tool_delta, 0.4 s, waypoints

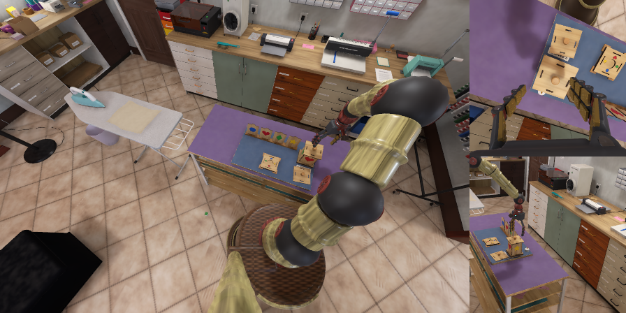R 529 793 505, -1 100 -1, -100 -1 -4, 99. Base. Head 0 62. Camera 1023, 0 89 46, 100 0 0

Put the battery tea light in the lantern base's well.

R407478536501498496456 B500500500 E500499
